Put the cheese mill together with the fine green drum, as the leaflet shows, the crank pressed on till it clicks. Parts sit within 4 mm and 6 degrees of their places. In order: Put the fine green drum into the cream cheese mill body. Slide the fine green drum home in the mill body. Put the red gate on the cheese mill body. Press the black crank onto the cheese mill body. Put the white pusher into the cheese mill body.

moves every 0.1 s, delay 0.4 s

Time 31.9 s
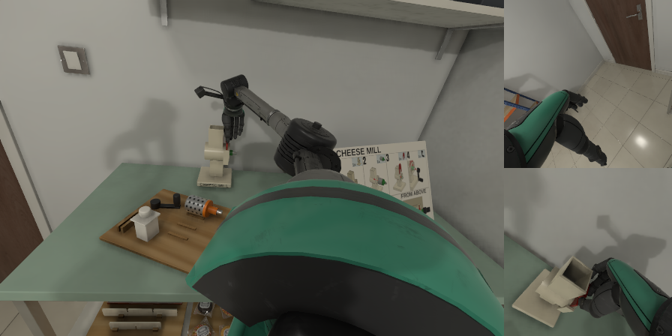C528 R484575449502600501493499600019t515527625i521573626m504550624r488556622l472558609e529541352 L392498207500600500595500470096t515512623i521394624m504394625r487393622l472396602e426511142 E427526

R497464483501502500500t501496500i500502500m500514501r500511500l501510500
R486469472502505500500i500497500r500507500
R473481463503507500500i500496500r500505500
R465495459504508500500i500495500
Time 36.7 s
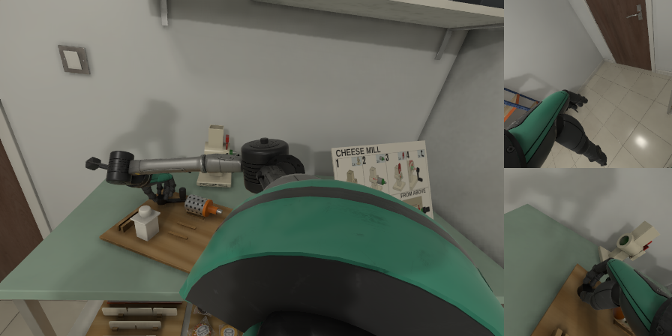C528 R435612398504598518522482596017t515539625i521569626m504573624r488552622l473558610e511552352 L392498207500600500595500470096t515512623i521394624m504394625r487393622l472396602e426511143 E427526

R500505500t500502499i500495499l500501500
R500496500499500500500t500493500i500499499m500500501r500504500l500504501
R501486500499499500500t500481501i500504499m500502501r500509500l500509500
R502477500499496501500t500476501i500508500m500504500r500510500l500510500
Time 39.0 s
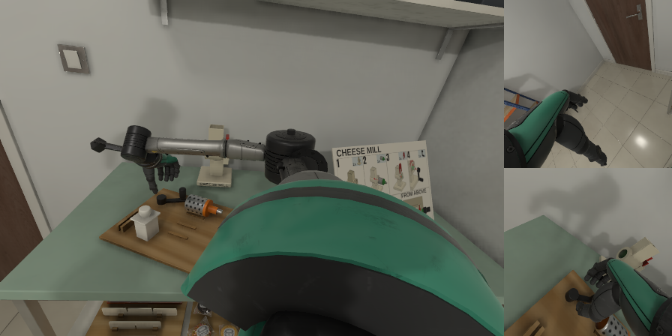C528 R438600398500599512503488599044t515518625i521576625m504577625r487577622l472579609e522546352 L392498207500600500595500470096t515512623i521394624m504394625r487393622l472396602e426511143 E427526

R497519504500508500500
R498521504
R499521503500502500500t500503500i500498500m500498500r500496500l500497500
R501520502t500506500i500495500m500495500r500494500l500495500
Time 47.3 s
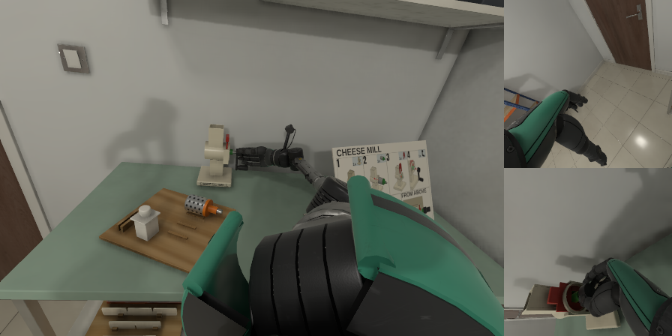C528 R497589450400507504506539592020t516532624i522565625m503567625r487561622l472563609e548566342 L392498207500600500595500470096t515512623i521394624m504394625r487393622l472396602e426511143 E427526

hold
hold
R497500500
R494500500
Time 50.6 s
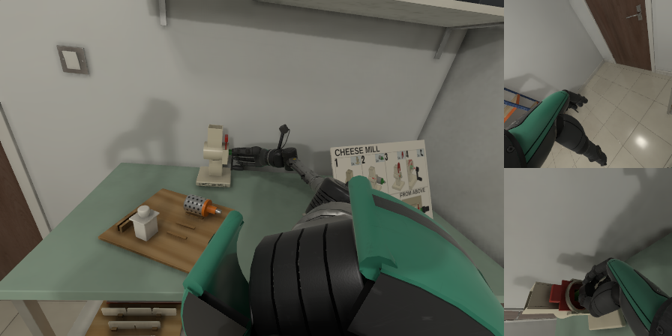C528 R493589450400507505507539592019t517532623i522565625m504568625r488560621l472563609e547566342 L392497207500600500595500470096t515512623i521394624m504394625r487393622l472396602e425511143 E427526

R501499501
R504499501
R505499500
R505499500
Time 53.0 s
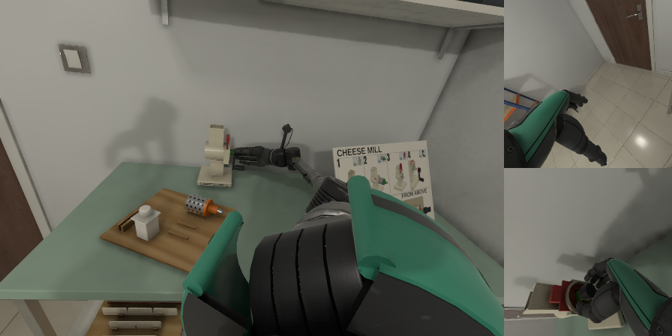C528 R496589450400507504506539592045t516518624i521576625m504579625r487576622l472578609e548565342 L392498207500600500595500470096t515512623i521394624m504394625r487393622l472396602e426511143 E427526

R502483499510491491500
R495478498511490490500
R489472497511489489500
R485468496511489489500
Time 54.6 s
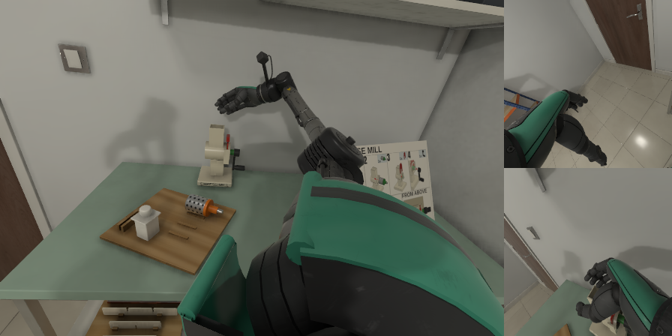C528 R475543437425562476464492593044t515518624i521576625m504576625r487577622l472579609e541543349 L392498207500600500595500470096t515512623i521394624m504394625r487393622l472396602e426511143 E427526

R476486464511490489500
R478492462511490489500
R481499459511489490500e505508499 Le500499500
R483505458511489490500
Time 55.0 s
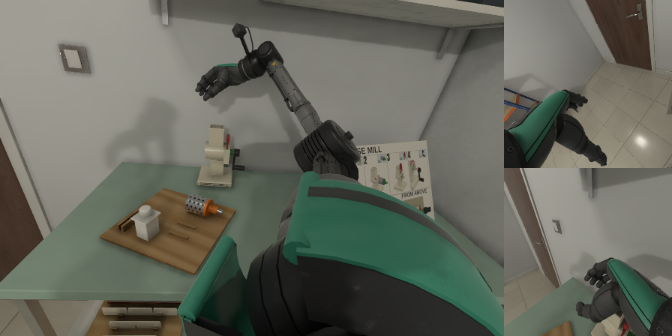C528 R464534426438575477450485585044t515518624i521576625m504576625r487577622l472579609e539541349 L392498207500600500595500470096t515512623i521394624m504394625r487393622l472396602e426511143 E427526

R485510457511489490500
R487517456511489489500
R489522455511489489500
R491527456511489489500
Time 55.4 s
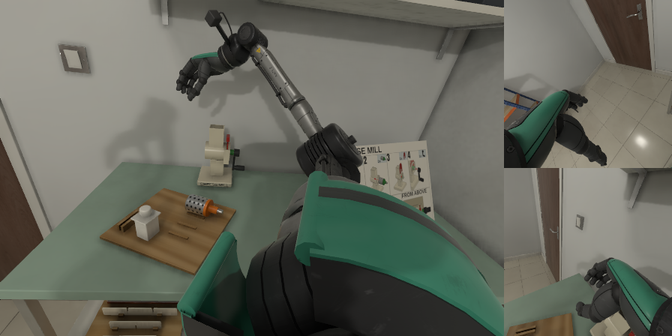C528 R455532408456588484433480572044t515518624i521576625m504576625r487577622l472579609e541543349 L392498207500600500595500470096t515512623i521394624m504394625r487393622l472396602e426511143 E427526

R493532458511489489500e511512494
R494536460510490490500e511512494
R494539463508491492500e512511493
R495543467506493493500e514509492
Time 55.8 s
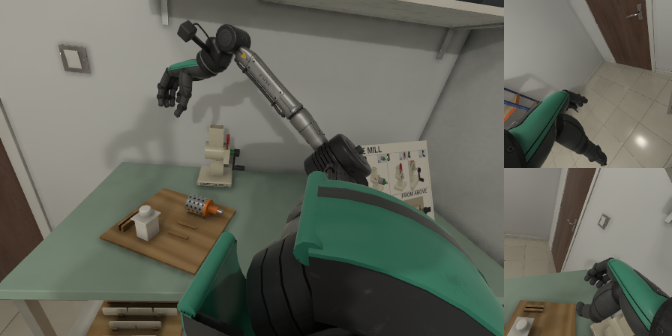C528 R451540392471595493421481559044t515518624i521576625m504576625r487577622l472579609e545546347 L392498207500600500595500470096t515512623i521394624m504394625r487393622l472396602e426511143 E427526

R495545472504496496500e514509491
R495548476e512509491
R495549483500499500500e512509491
R495548489e509505493
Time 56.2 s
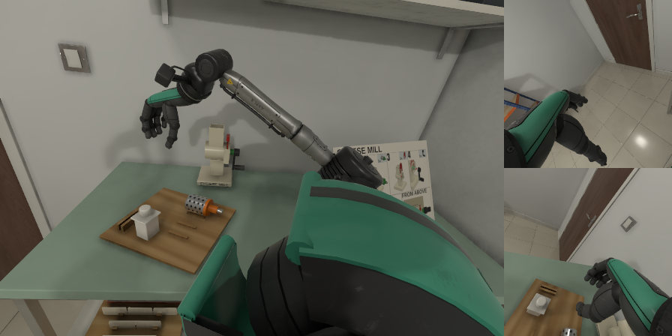C528 R449556375484599504412484545044t515518624i521576625m504576625r487577622l472579609e550551344 L393498207500600500595500470096t515512623i521394624m504394625r487393622l472396602e426511143 E427526

R496540493e507502495
R497527496500500500500e502501498
R498513499
hold
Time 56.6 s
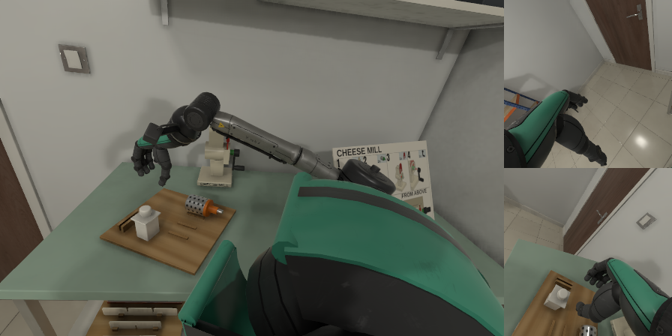C528 R447579366487599506410486542044t515518624i521576625m504576625r487577622l472579609e557555340 L392498207500600500595500470096t515512623i521394624m504394625r487393622l472396602e426511143 E427526

R500500500
hold
hold
hold
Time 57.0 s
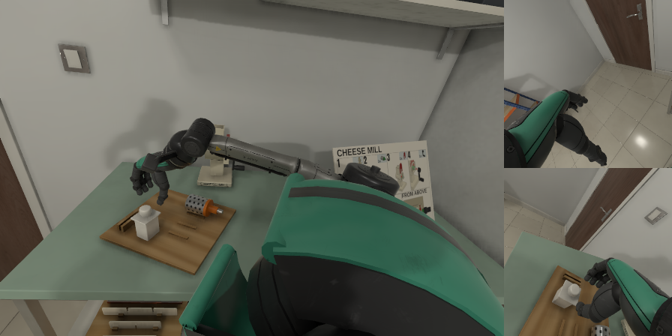C528 R446587365487599506410486542044t515518624i521576625m504576625r487577622l472579609e557555340 L392498207500600500595500470096t515512623i521394624m504394625r487393622l472396602e426511143 E427526

R495506498500499500500
R489514496
R489519497500499499500
R492520499t500502500i500497500m500497500r500497500l500497500
R496519500t500505500i500495500m500495500r500495500l500494500
R498515501i500495500r500495500
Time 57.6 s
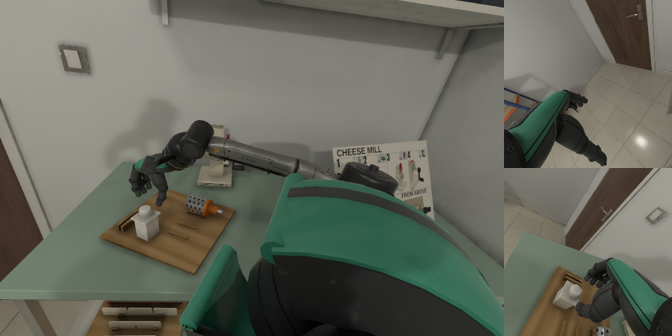C528 R444590364487599506410486541044t515518624i521576625m504576625r487577622l472579609e556554341 L392498207500600500595500470096t515512623i521394624m504394625r487393622l472396602e426511143 E427526

R499508500i500495500m500495500r500495500l500494500
Rt499503500i500495500m500495500r500495500l500495500
R500500500t499503500i500495500m500495500r500495500l501495500
Rt500503500i500495500m500495500r500495500l501495500
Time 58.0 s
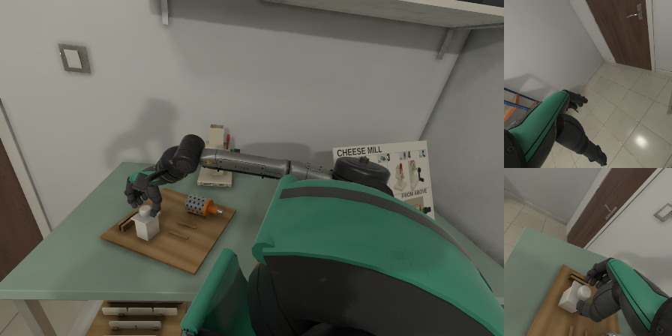C528 R442597364488599505410487541038t515520624i521573625m504573625r487573622l472575609e555553342 L392498207500600500595500470096t515512623i521394624m504394625r487393622l472396602e426511143 E427526

Rt500504500i500494500m500495500r500495500l500495500
Rt500504500i500494500m500495500r500495500l500495500
Rt500499500i500494500m500495500r500495500l500495500
Rt500502499i500498499m500499499r500494500l500495500
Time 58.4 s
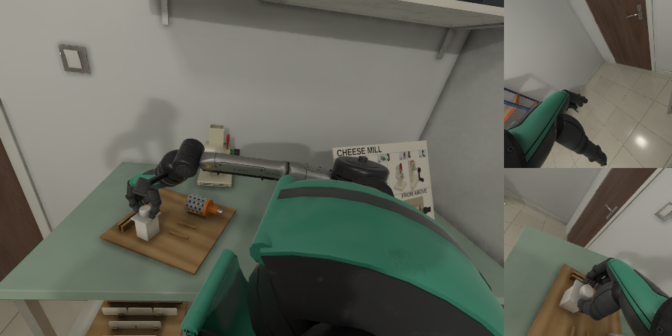C528 R442598364488599506410487541027t515524624i521566626m504566625r487567622l473568609e554553342 L392498207500600500595500470096t515512623i521394624m504394625r487393622l472396602e426511143 E427526

Rt501510498i500496498m500499499l500497500
Rt502518496i500494498m500499499
Rt502518496i499492498m500497499
Ri499490497m500494498r500499500l500499500
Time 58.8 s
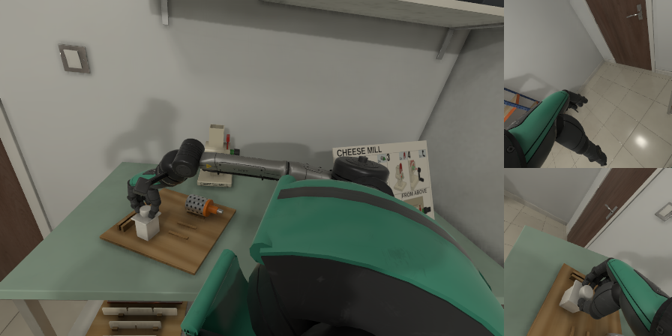C528 R441598364488599506410486541023t515524624i521562626m504562626r487561622l473562609e554553342 L392498207500600500595500470096t515512623i521394624m504394625r487393622l472396602e426511143 E427526

R500498500t501516496i499488497m500492498r500498500l500498500
R500489500i499488496e501505499
R501478502500501500500m501493498
R503470512500507500500
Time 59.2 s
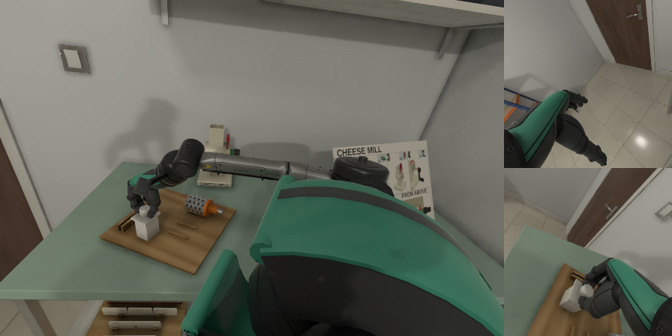C528 R442599364488599506410487541020t515528624i521563626m504564625r487558622l472560609e554553342 L392498207500600500595500470096t515512623i521394624m504394625r487393622l472396602e426511143 E427526

R506466522500512500500
R508462530500515500500
R509460534500515499500
R510459536500513499500e488495507
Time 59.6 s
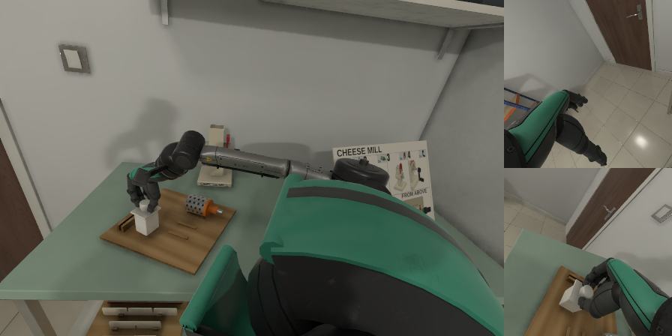C528 R442593365488599506410487542020t515527624i521562626m504562626r487556622l472558609e554554342 L392498207500600500595500470096t515512623i521394624m504394625r487393622l472396602e426511143 E427526

R510459537500512499500
R511460538500512499500
R511461539501512499500
R512463540501512500500
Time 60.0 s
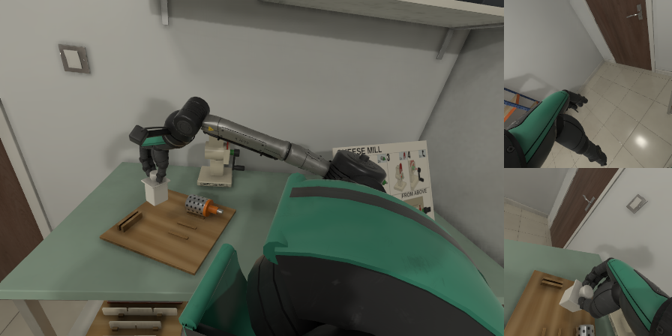C528 R446574380490599508422487562020t515527624i521562625m504562626r487556622l472558609e551551344 L392498207500600500595500470096t515512623i521394624m504394625r487393622l472396602e426511143 E427526

R513465541501512500500
R514467542500512499500
R515469544501512499500
R516472545501513499500t500518495i500490497
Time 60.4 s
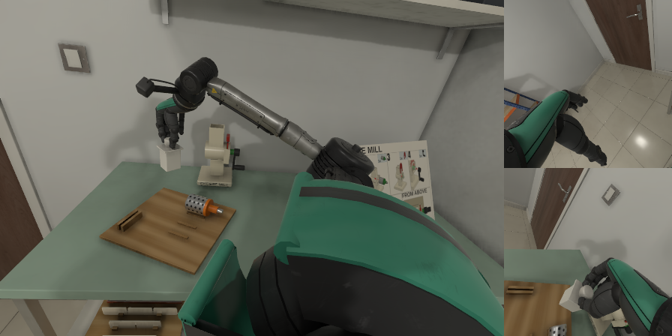C528 R450560395492599510432488573020t515527624i521562625m504562626r487556622l472558609e546548347 L393497207500600500595500470096t515512623i521394624m504394625r487393622l472396602e426511143 E427526

R518476547501515499500
R520482548501516500500
R521488549501517499500e476481501
R521495546501519499500e477481501
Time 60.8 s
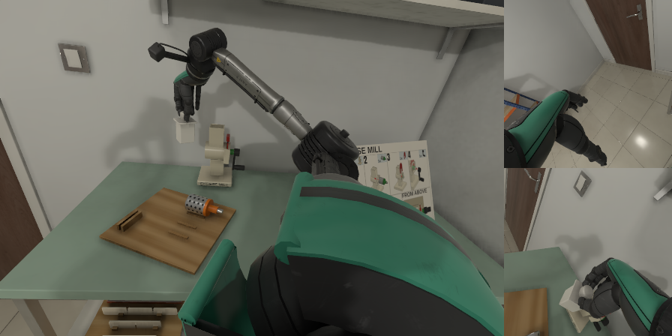C528 R456546413494599510446488583020t515527624i521562625m504562626r487556622l472558609e538541350 L393498207500600500595500470096t515512623i521394624m504394625r487393622l472396602e426511143 E427526

R520500542502520499500
R517506535502519498500
R513507528501518499500
R509506520501515499500
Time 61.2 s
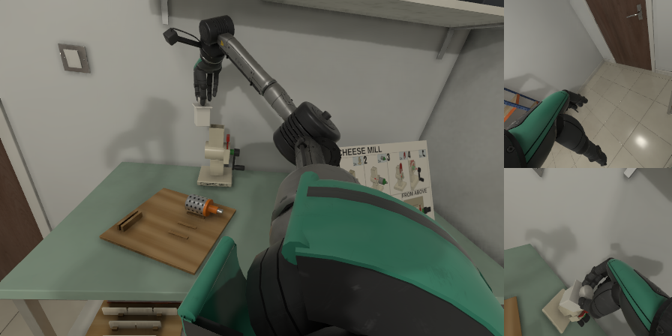C528 R465539436498599511471489595020t514527624i521562626m504563626r487556622l472558609e525532351 L392498207500600500595500470096t515512623i521394624m504394625r487393622l472396602e426511142 E427526

R507504513502510499500
R504502506502505499500
R502501502501502499500
hold
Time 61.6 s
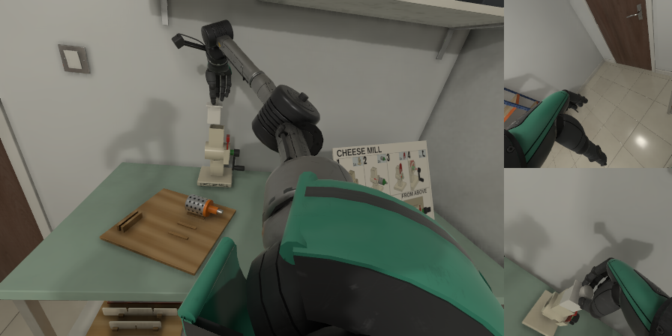C528 R471542447502599511493489599020t514527624i521562626m504563626r487556622l472558609e517528351 L392498207500600500595500470096t515512623i521394624m504394625r487393622l472396602e426511142 E427526

Rt502518495
hold
R500499500
hold
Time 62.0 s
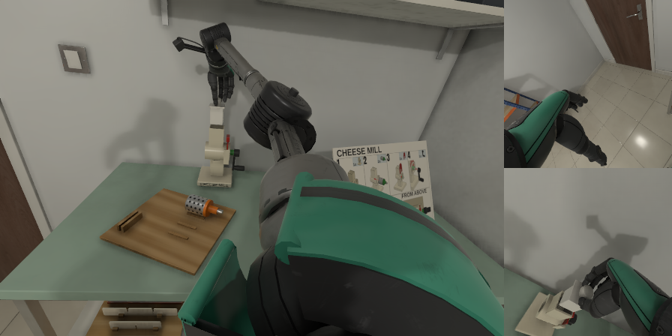C528 R473543449504599512500488599020t514527624i521562626m504563626r487556622l472558609e513526351 L392498207500600500595500470096t515512623i521394624m504394625r487393622l472396602e426511143 E427526

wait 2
R501505498500498500500
R501512497500497499500
R502516498
R501517500
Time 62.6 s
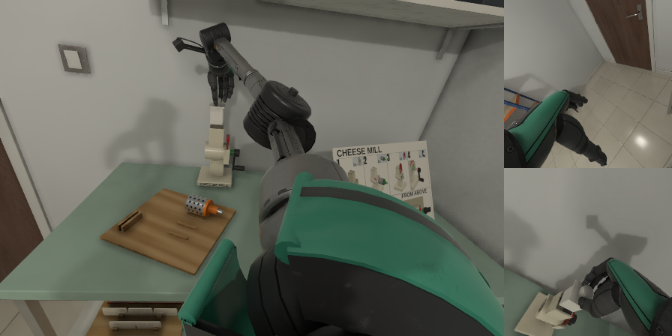C528 R473543449504599512500488599020t515527624i521562626m504563626r487556622l472558609e513526351 L392498207500600500595500470096t515512623i521394624m504394625r487393622l472396602e426511143 E427526

R501517500
R500517500
R500518500
R500517500
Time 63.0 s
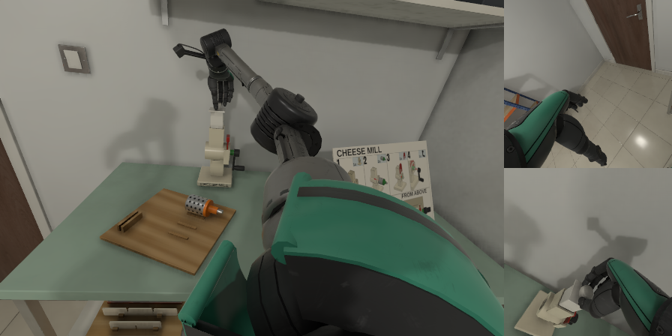C528 R473547449504599512497488599020t515527624i521562626m504563626r487556622l472558609e517529351 L392498207500600500595500470096t515512623i521394624m504394625r487393622l472396602e426511143 E427526

R500516500
R500514500
R500509499
hold
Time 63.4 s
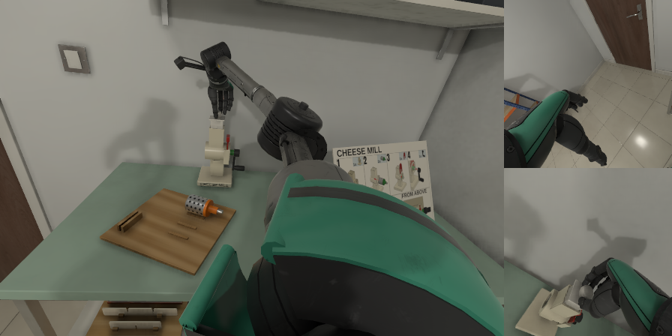C528 R473555449504599512497488599020t515527624i521562626m504563626r487556622l472558609e520533352 L392498207500600500595500470096t515512623i521394624m504394625r487393622l472396602e426511143 E427526

hold
hold
R500499500
hold
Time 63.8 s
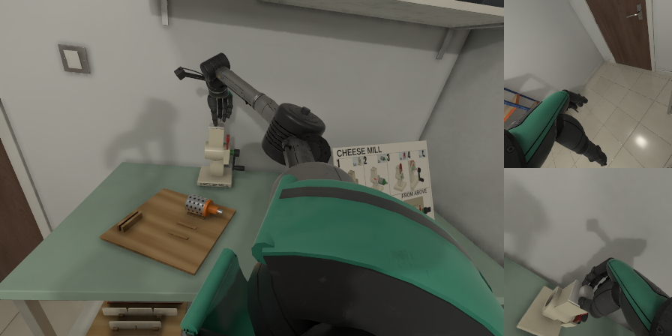C528 R473561449504599512497488599020t515527624i521562626m504563626r487556622l472558609e522535352 L392498207500600500595500470096t515512623i521394624m504394625r487393622l472396602e426511142 E427526

hold
Rt501509498i500495499m500497499
R500498500t499500500i500499500m500499500
Rt500499500i500501500m500501500r500501500l500501500
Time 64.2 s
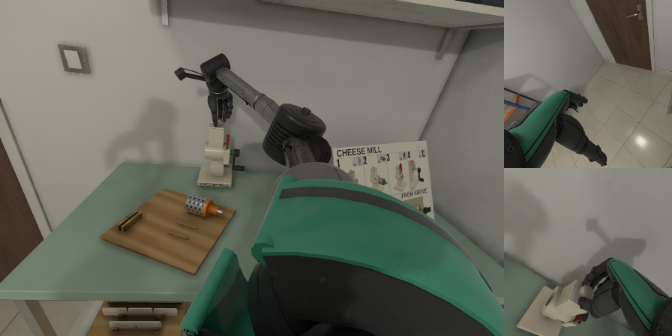C528 R473561449504599512497488599020t515527624i521562626m504563626r487556622l472558609e522535352 L392498207500600500595500470096t515512623i521394624m504394625r487393622l472396602e426511143 E427526

Rt500498500i500502500m500502500r500502500l500502500
Rt500499500i500503500m500503500r500503500l500503500
R501498499t500498500i500503500m500503500r500504500l500504500
R500488498t500493500i500509500m500509500r500509500l500512500
R498477497t500500499i499502499m500502499r500509500l500509500
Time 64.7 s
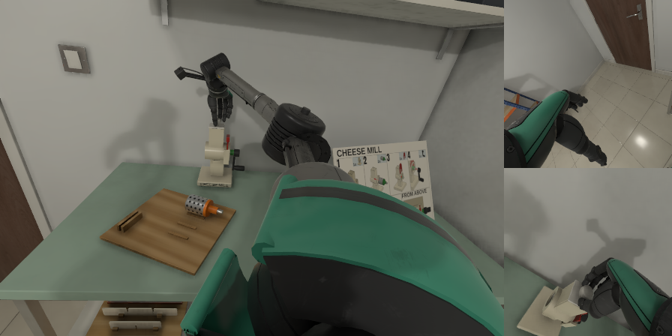C528 R473560449504599512497488599023t515525625i522563626m504564626r487556622l472558609e522535352 L392498207500600500595500470096t515512623i521394624m504394625r487393622l472396602e426511143 E427526

R488471493t500496499i499506499m500505499r500512500l500510500
R477471489t500493500i500508500m500508500r500514500l500512500
R466474487t500486500i500515500m500514500r500515500l500516500
R459478486t500483500i500517500m500517500r500517500l500518499
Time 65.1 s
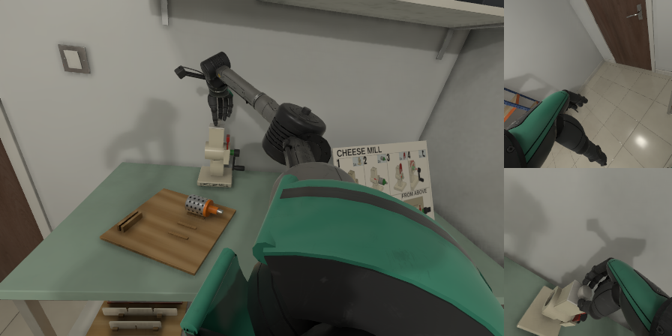C528 R473558448504599512497488599029t515523625i522567626m504568626r487561622l472564609e522534352 L392498207500600500595500470096t515512623i521394624m504394625r487393622l472396602e426511142 E427526

R456481485t500486500i500515500m500514500r500515500l500514498
R458482485i500509500
R465485487
R475489491
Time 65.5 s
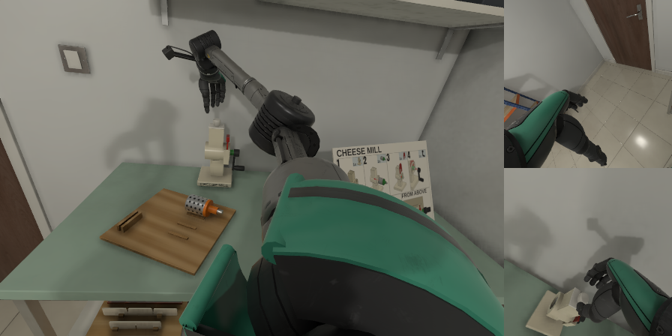C528 R464547445504599512497488599047t515515624i521577626m504578626r487577622l472580610e514529351 L392498207500600500595500470096t515512623i521394624m504394625r487393622l472396602e426511143 E427526

R487494495
hold
hold
hold
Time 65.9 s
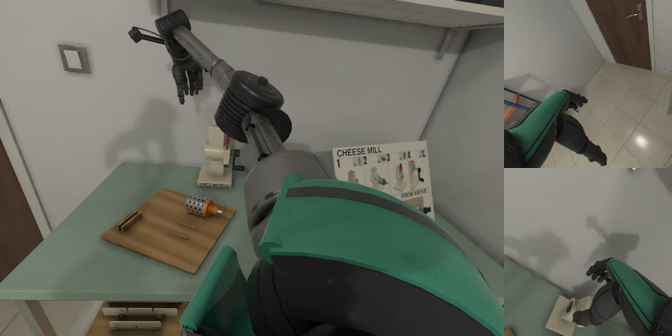C528 R447539439504599512497488599075t514501624i521591626m504591626r487592622l472594608e499523347 L392498207500600500595500470096t515512623i521394624m504394625r487393622l472396602e426511143 E427526

hold
hold
hold
hold
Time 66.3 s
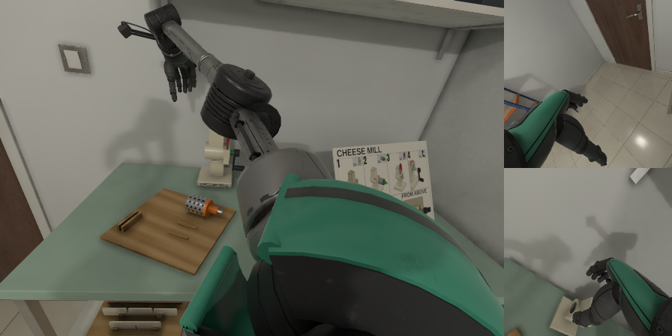C528 R444538437504599512497488599075t514501624i521592626m504591626r487592622l472594608e495521346 L392498207500600500595500470096t515512623i521394624m504394625r487393622l472396602e426511143 E427526

hold
hold
hold
hold
